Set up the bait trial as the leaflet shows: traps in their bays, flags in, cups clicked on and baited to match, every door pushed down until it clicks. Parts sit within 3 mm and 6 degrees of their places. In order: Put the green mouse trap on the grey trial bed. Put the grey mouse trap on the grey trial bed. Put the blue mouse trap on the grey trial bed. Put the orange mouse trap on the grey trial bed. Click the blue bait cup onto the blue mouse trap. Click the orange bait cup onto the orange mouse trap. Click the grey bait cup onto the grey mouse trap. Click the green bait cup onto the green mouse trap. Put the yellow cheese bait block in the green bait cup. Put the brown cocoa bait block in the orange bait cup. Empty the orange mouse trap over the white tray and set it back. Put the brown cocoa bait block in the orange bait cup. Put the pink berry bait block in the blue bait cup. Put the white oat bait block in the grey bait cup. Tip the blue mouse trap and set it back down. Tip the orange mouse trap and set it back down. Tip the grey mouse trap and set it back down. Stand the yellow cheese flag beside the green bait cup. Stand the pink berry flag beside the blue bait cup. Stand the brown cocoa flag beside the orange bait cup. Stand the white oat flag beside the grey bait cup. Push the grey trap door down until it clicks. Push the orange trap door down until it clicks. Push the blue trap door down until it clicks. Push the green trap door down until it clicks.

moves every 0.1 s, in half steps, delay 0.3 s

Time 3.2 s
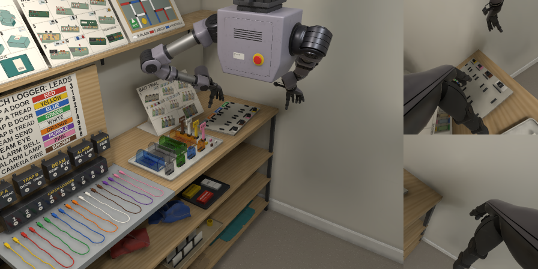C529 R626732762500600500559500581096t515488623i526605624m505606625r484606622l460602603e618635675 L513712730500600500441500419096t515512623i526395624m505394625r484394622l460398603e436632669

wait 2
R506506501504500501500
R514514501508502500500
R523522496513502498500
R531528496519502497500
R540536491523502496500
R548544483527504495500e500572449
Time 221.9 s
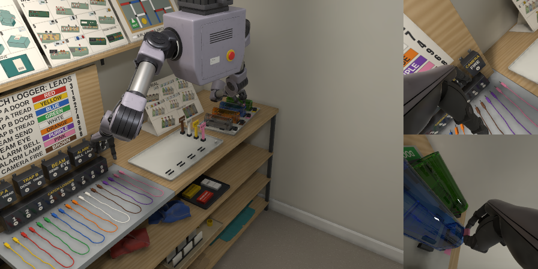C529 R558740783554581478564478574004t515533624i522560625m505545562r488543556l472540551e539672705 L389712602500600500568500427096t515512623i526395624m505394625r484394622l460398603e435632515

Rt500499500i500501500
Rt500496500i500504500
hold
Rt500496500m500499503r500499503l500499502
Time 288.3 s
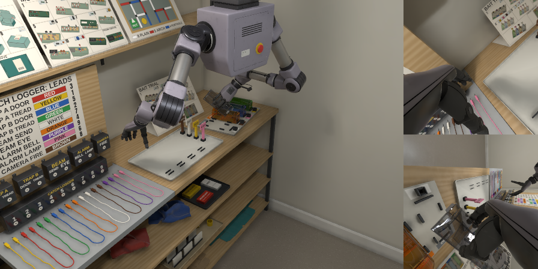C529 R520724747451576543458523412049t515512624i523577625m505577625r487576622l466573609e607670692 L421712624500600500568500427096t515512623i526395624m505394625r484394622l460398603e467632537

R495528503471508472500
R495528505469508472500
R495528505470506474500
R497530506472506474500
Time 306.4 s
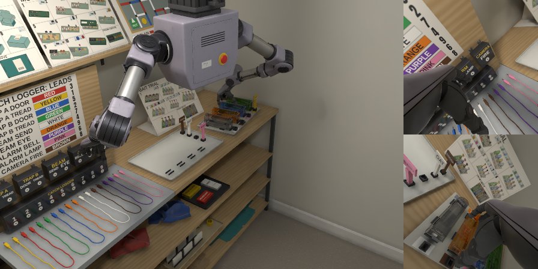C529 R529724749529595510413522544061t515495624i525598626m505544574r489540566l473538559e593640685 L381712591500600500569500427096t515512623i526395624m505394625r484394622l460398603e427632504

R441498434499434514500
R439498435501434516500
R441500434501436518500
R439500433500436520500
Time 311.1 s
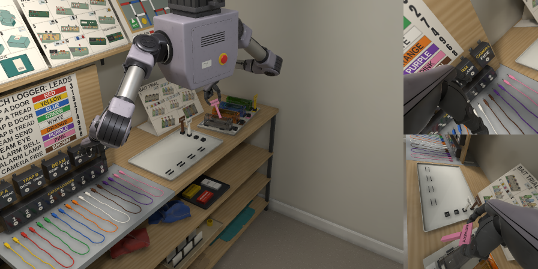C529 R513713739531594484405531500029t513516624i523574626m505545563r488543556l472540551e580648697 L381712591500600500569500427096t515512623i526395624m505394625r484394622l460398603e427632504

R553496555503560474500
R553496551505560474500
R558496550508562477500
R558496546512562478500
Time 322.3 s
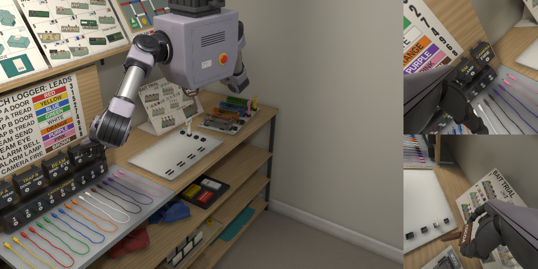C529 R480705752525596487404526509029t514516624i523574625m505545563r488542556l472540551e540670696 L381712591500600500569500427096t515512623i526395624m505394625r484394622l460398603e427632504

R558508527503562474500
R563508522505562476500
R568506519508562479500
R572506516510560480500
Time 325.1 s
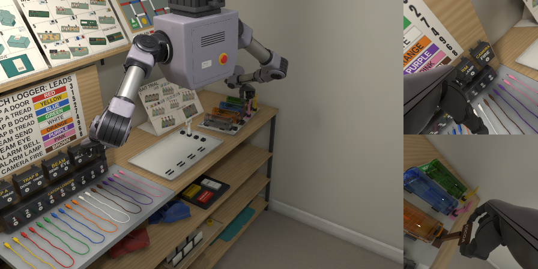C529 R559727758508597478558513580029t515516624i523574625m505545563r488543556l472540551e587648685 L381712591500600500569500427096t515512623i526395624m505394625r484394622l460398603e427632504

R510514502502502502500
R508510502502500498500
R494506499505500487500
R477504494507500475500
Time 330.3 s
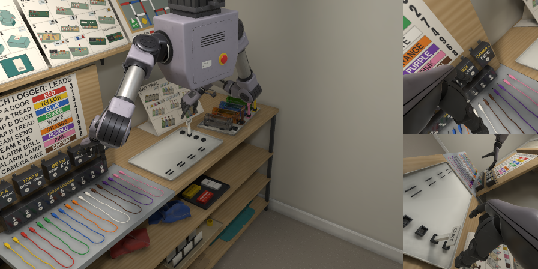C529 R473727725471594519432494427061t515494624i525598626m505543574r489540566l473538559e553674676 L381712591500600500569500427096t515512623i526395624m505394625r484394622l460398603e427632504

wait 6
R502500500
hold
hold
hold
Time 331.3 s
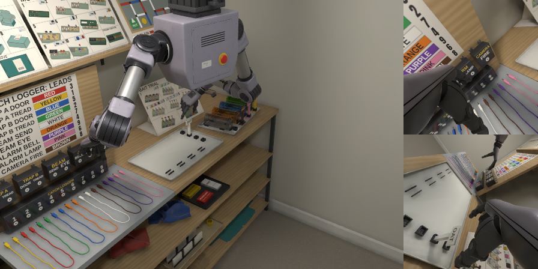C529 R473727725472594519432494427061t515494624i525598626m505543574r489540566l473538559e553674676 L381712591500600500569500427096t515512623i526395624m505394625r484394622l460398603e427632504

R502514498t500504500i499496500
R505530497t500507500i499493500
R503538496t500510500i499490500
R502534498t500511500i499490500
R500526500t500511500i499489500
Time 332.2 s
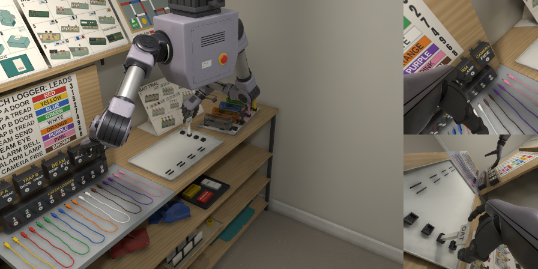C529 R474735725471594519432494427041t515508624i524584626m505543574r489540566l473538559e551675674 L381712591500600500569500427096t515512623i526395624m505394625r484394622l460398603e427632504

Rt501503500i499493499m500500499
Rt502511498i499486497m500500497r500500497l500500497
Rt502519496i499481495
R500498502t502519497m500500497r500500497
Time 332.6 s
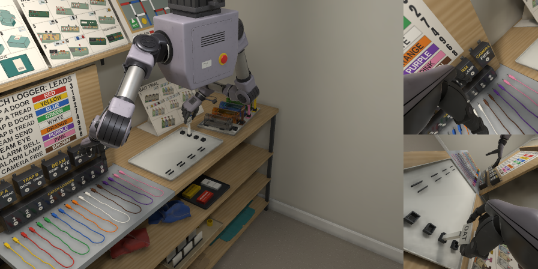C529 R474736725472594519432494427030t514514625i523577626m505543574r489540566l473538559e550676674 L381712591500600500569500427096t515512623i526395624m505394625r484394622l460398603e427632504

R500488502t502522496i498480495m500500497r500500497l500500498
R500474502m500500497l500500498
R502458500m500500497r500500497l500500498
R504444501500504500500m500500497r500501497l500501498
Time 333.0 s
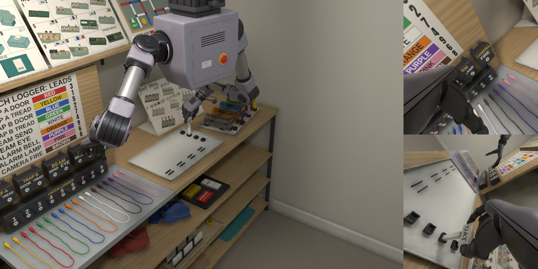C529 R474736725472594519432494427028t514515624i523574625m505543571r489540563l473538556e550676674 L381712591500600500569500427096t515512623i526395624m505394625r484394622l460398603e427632504

R516430503498520500500
R530424504494536499500t504521496m500500497r500501498l500501498
R544446504492550498500
R548476505492560498500t505521496m500500497r500501498l500501498
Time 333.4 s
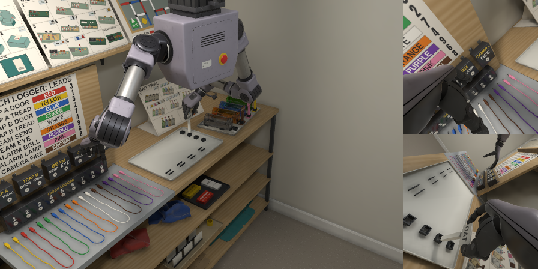C529 R474726725472594520430494429028t513516624i523574625m505543567r489540559l473538554e557673676 L381712591500600500569500427096t515512623i526395624m505394625r484394622l460398603e427632504

R550494505492562498500
R549496507494564499500
R551494510494564499500i498479495m500502499r500501499
R551496508494564499500
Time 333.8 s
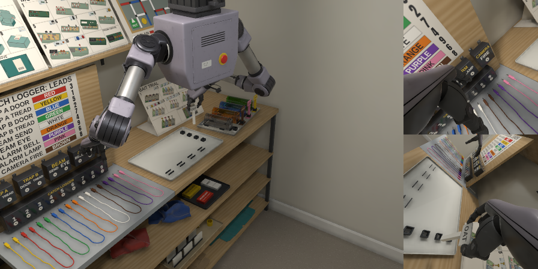C529 R482717726480595523411493454028t513516624i523574625m505543565r488541557l472539552e571665675 L381712591500600500569500427096t515512623i526395624m505394625r484394622l460398603e427632504

R551496508494564499500
R553496508494566499500
R551496510494564497500
R553496510494564497500
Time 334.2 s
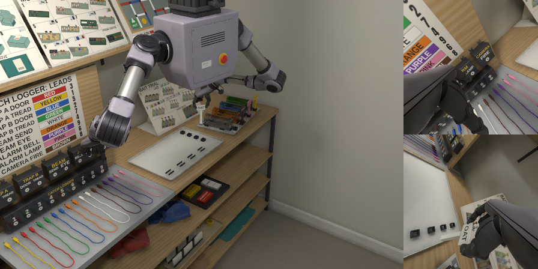C529 R493716728492597524400493498029t514516624i523574626m505545563r488542556l472540551e582658669 L381712591500600500569500427096t515512623i526395624m505394625r484394622l460398603e427632504

R553496510494564497500
R553496510494564497500
R553496512493566497500
R555498511493566497500
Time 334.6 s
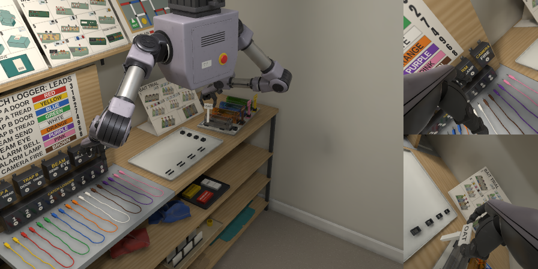C529 R504715730503598519410495543029t514516624i523574626m505545563r488543555l472540551e587655661 L381712591500600500569500427096t515512623i526395624m505394625r484394622l460398603e427632504

R557498511493564495500
R557498511493566495500
R555496513493566495500
R555496513493566495500
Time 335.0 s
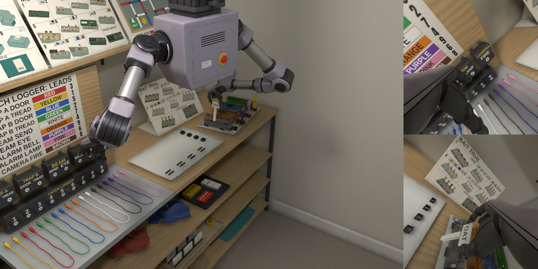C529 R515714731511599510437499578029t514516624i523574626m505545563r488543555l472540551e588654658 L381712591500600500569500427096t515512623i526395624m505394625r484394622l460398603e427632504

R557496513493564495500
R557496513493564497500
R557496513493564497500
R557496511493564495500
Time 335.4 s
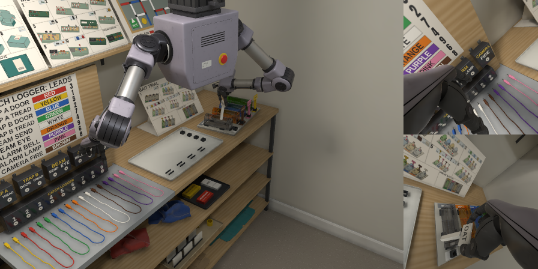C529 R526713733515599499478505598029t514516624i523574626m505545563r488543555l472540551e589653660 L381712591500600500569500427096t515512623i526395624m505394625r484394622l460398603e427632504

R559498511491564494500
R557506511491564496500
R549540511493552497500
R533572506494536497500
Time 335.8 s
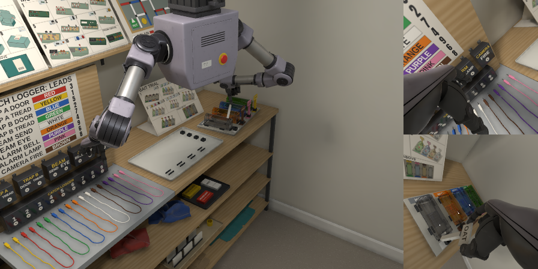C529 R537712735513598487522510597029t514516624i523574626m505545563r488543555l472540551e591649669 L381712591500600500569500427096t515512623i526395624m505394625r484394622l460398603e427632504

R515576497496518497500
R504556499
R500532500
R500512500
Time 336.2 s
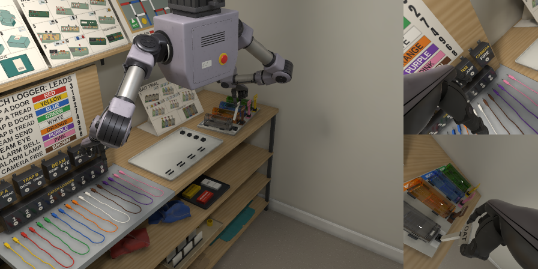C529 R546720737508597478556514582029t514516624i523574626m505545563r488543555l472540551e589651673 L381712591500600500569500427096t515512623i526395624m505394625r484394622l460398603e427632504

hold
hold
hold
hold
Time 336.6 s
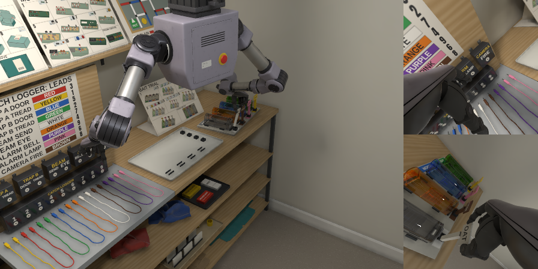C529 R547727737508597477558514580029t514516624i523574626m505545563r488543555l472540551e583658668 L381712591500600500569500427096t515512623i526395624m505394625r484394622l460398603e427632504

hold
R504508503500502502500
R507514503500504502500
R509514504500504502500
R507512503502502498500
R494506499505500487500
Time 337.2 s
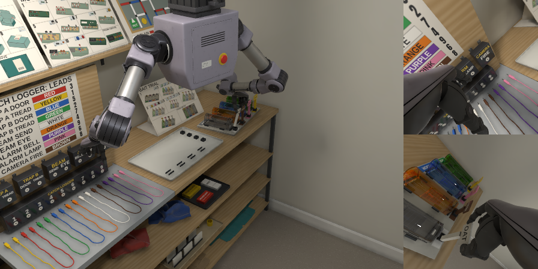C529 R547728737508597477558514580029t514516624i523574626m505545563r488543555l472540551e583658668 L381712591500600500569500427096t515512623i526395624m505394625r484394622l460398603e427632504

R477504492507500475500
R461504489510500469500
R463506489510500469500
R477506494506500479500
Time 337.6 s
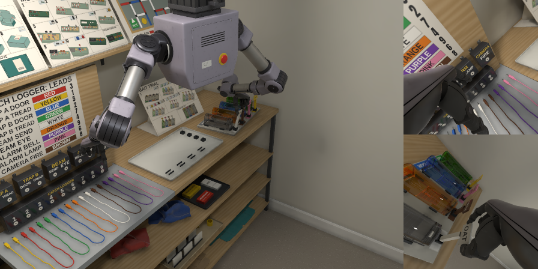C529 R548730737513597479560509579029t514516624i523574626m505545563r488543555l472540551e576664664 L381712591500600500569500427096t515512623i526395624m505394625r484394622l460398603e428632504

R490502498
hold
hold
R500510500t502516498i499484497
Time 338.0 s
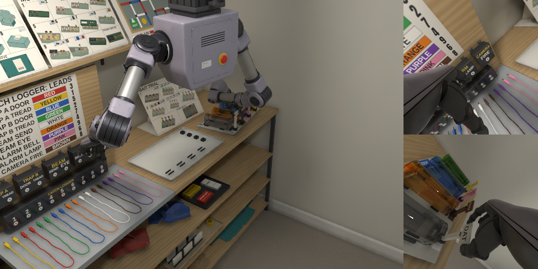C529 R542731735528595484561495579029t515516624i523574626m505545563r488543555l472540551e562673658 L381712591500600500569500427096t515512623i526395624m505394625r484394622l460398603e428632504

R500516500t501505499i500495499
R500514498t500499500i500501500
R500504500
R500490500t500499500
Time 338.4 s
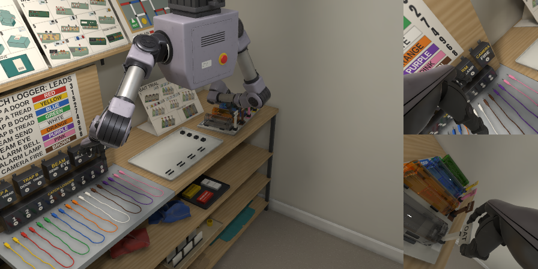C529 R542732735529594484561495579029t514516624i523574626m505545563r488543555l472540551e560673658 L381712591500600500569500427096t515512623i526395624m505394625r484394622l460398603e427632504

R500476500i500501500
R500462500t500497500i500503500
R496452499500504502500t501494500i501508500m500499503r500499503l500499502
R477454494504518513500t501491500i501510500m500498507r500499505l500499504
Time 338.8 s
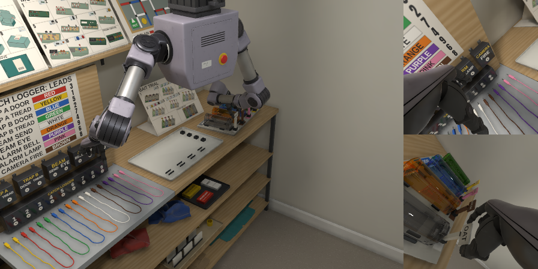C529 R542733735529594484561495579032t514514624i523576626m505545563r488543555l472540551e560673658 L381712591500600500569500427096t515512623i526395624m505394625r484394622l460398603e427632504

R458466486507532526500t500490500i501511500m500498507r500499505l500499504
R445480481510542534500t500490500i501510500m500499507r500499506l500499505
R443494481509546536500t500495500m500500505r500499505l500499504
R441500480507548538500r500499505l500499504
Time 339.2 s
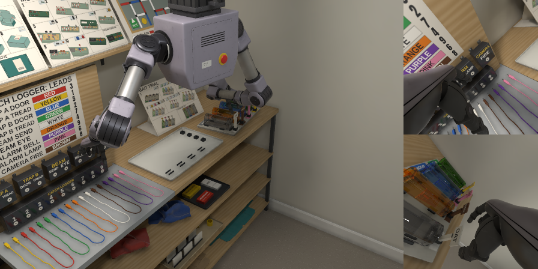C529 R539723734522596484567497574042t515507624i524585626m505544567r488542559l473539554e562673659 L381712591500600500569500427096t515512623i526395624m505394625r484394622l460398603e427632504

R439502480505548538500
R439500480505548536500m500500501
R441502479504548533500
R437502476501550535500
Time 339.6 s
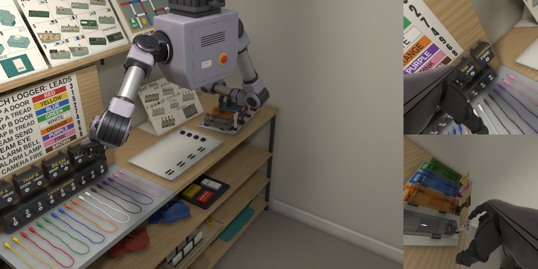C529 R528722731495599487584511553053t515500624i525593626m505543573r489540565l473538558e559674659 L381712591500600500569500427096t515512623i526395624m505394625r484394622l460398603e427632504

R439502478501550535500
R437502478499550535500
R437504478498550532500
R439502478498548530500
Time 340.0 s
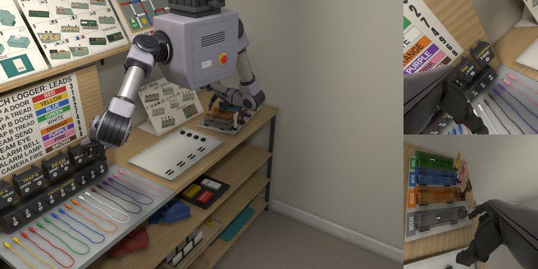C529 R512722726465594499592535518053t515500624i525593626m505543574r489540566l473538559e553676656 L381712591500600500569500427096t515512623i526395624m505394625r484394622l460398603e427632504

R445502479497544528500
R458502484496532522500
R469502490497524516500
R485502495
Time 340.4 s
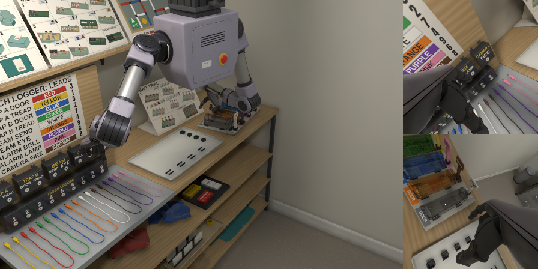C529 R499722722447584514583554486053t515500624i525593626m505543574r489540566l473538559e547678651 L381712591500600500569500427096t515512623i526395624m505394625r484394622l460398603e427632504

hold
R500500500500500500500
hold
Rt500509500i500502500m500496494r500498494l500499495
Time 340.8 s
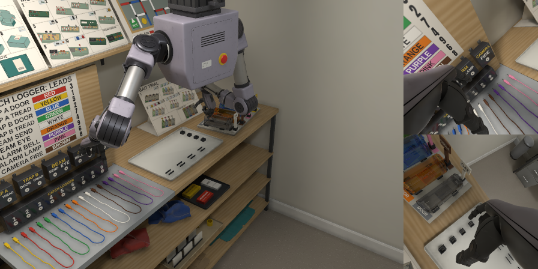C529 R493722721442579521575561474053t515500624i525593626m505543574r489540566l473538559e545678649 L381712591500600500569500427096t515512623i526395624m505394625r484394622l460398603e427632504

Rt500525500i502517496m500498492
Rt499528501m500498492r500498494
Rt502536495i502517495m500500495r500499497
Rt505538487i502515493
Rt507537481i501513493
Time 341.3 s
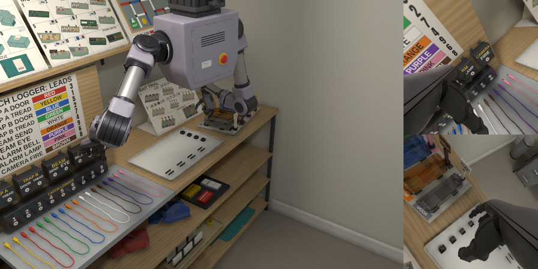C529 R493722721442579521575561474042t515515625i526602624m505541568r489538561l473537555e545678649 L381712591500600500569500427096t515512623i526395624m505394625r484394622l460398603e427632504

Rt507533478i501510494
Rt506527476i501511492
Rt505520480i501511492
Ri501511491
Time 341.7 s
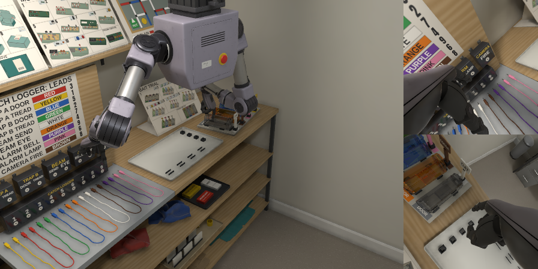C529 R493722721442579521575561474007t520559611i528621616m505541564r489538559l473537555e545678649 L381712591500600500569500427096t515512623i526395624m505394625r484394622l460398603e427632504

Rt502506493i501510490
Ri501509491
Ri501508492
B500499501
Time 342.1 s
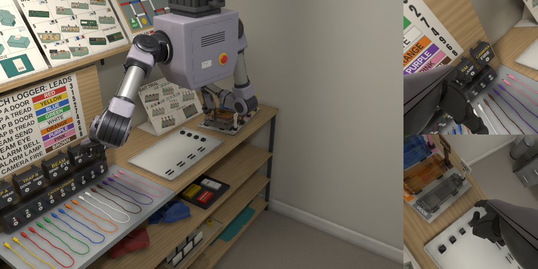C529 R493722721442579521575561474000t526582590i529634607m505541564r489538559l473537555e545678649 L381712591500600500569500427096t515512623i526395624m505394625r484394622l460398603e427632504

B502492509
B506479523
B511465540
B516453554
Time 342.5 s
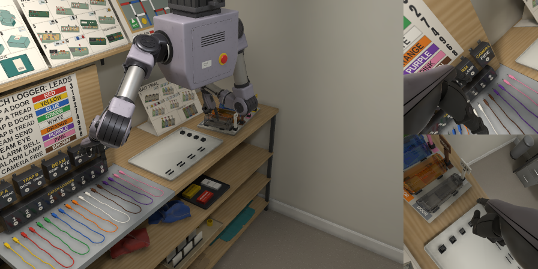C529 R493723721442579520575561474000t526583588i530643597m505541564r489538559l473537555e545678650 L382712591500600500569500428096t515512623i526395624m505394625r484394622l460398603e429632504

B519445563
B520441568
B520442568
B518448561
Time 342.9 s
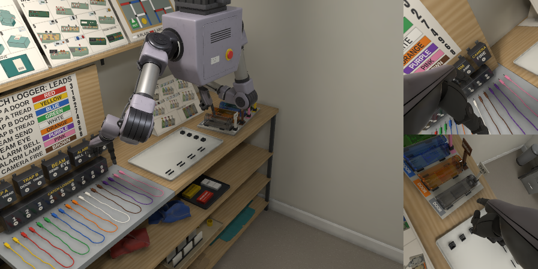C529 R487723734440579514577561483000t526583588i530643597m505541564r489538559l473537555e547678666 L392712592500600500577500436096t515512623i526395624m505394625r484394622l460398603e444632510

B515457551
B510468537
B505483519
hold
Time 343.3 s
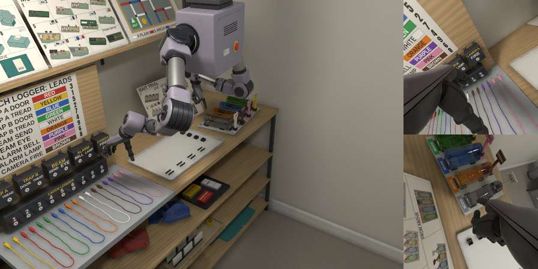C529 R474722755439579502579561499000t526583588i530643597m505541564r489538559l473537555e546678703 L409712596500600500588500453096t515512623i526395624m505394625r484394622l460398603e480632528

hold
hold
hold
hold
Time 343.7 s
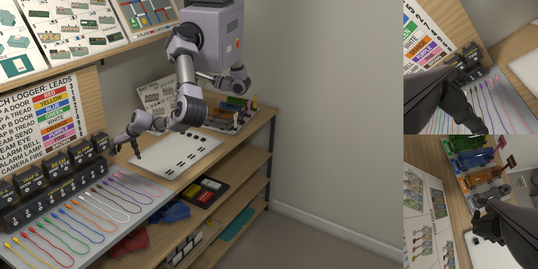C529 R471722758439579499579561502000t526583588i530643597m505541564r489538559l473537555e545678709 L412712597500600500590500456096t515512623i526395624m505394625r484394622l460398603e486632532

R500502500
R498514502499502494500
R495530505499506485500
R490550508499510475500
R490564512500512469500
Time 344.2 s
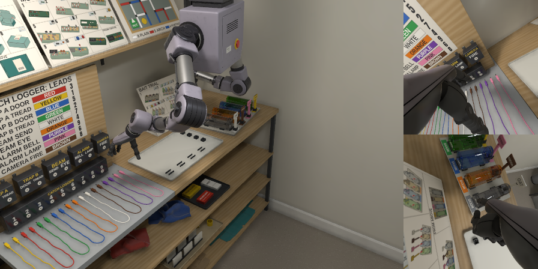C529 R471722758439579499579561501000t526583588i530643597m505541564r489538559l473537555e545678709 L412712597500600500590500456096t515512623i526395624m505394625r484394622l460398603e485632532

R490570512498514467500
R491570513498514467500
R497568507498514467500
R506564503498512469500
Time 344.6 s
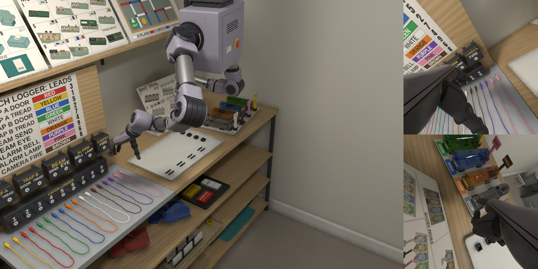C529 R470734760454589502589546495000t526583588i530643597m505541564r489538559l473537555e530681709 L412712597500600500590500456096t515512623i526395624m505394625r484394622l460398603e486632532

R519554496499508475500
R528542491499504482500
R529534487499502485500
R524526490498502489500
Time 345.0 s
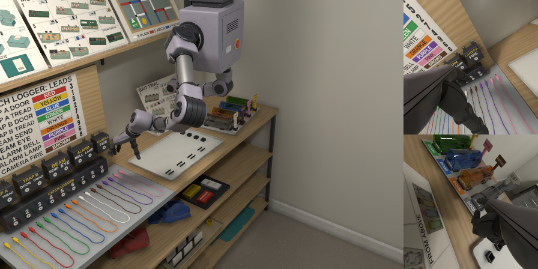C529 R471747761473596503595527487000t526583588i530643597m505541564r489538559l473537555e520681712 L412712597500600500590500456096t515512623i526395624m505394625r484394622l460398603e486632532

R520520492i500502496
R520518490500500498500i501504493
R518516491
R514516492500500500500i500502496
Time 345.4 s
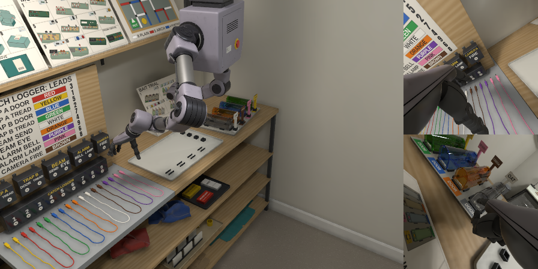C529 R476754760484599503597516484000t526583588i530643597m505541564r489538559l473537555e518681712 L412712597500600500590500456096t515512623i526395624m505394625r484394622l460398603e486632532

Ri500499502
Ri499496507
hold
Ri499495506
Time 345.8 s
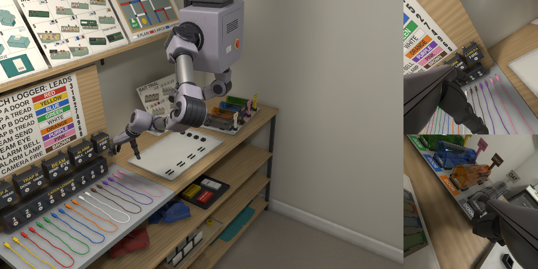C529 R479758758485599503598515485000t526583588i531646592m505541564r489538559l473537555e520681711 L412712597500600500590500456096t515512623i526395624m505394625r484394622l460398603e485632532

Ri499493508
Ri499495506
R498504500i499495505
R498508500i500499500
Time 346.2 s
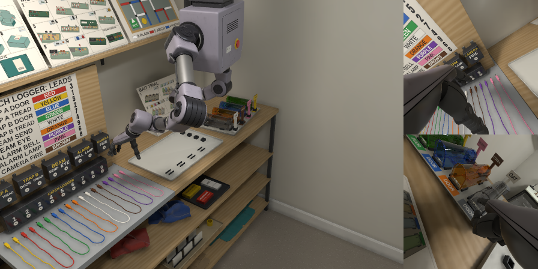C529 R480758758486599503598515484000t526583588i530644596m505541564r489538559l473537555e520681711 L412712597500600500590500456096t515512623i526395624m505394625r484394622l460398603e485632532

R498508500i501504494
Ri500502496
R500504498i500500499
Ri500496504
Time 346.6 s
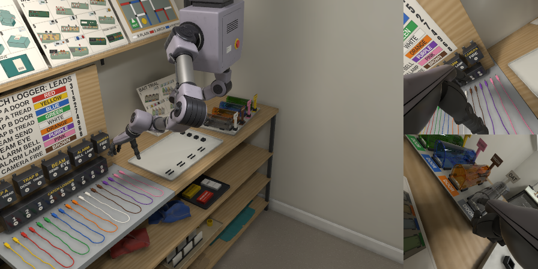C529 R480758758486599503598514484000t526583588i530644597m505541564r489538559l473537555e520681711 L412712597500600500590500456096t515512623i526395624m505394625r484394622l460398603e486632532

Ri499494508
Ri499496506
R500506498i499496506
R500510498i499495506
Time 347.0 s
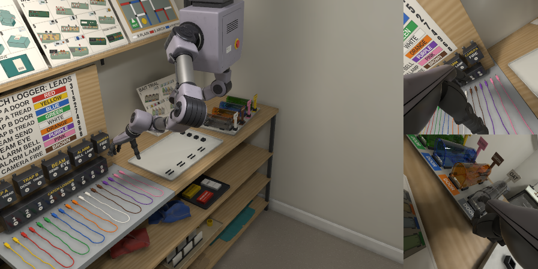C529 R480759758486599503598514484000t526583588i531645594m505541564r489538559l473537555e520681711 L412712597500600500590500456096t515512623i526395624m505394625r484394622l460398603e485632532

hold
Ri499494507
Ri499494508
hold
R498502500i499492509
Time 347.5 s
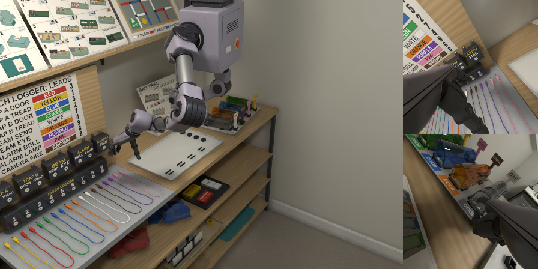C529 R480759758487599503598513484000t526583588i531645594m505541564r489538559l473537555e519681711 L412712597500600500590500456096t515512623i526395624m505394625r484394622l460398603e486632532

R493492503i499493508
R482482507i500497503
R469474512500500508500i500499501
R462470519500500508500i500502496
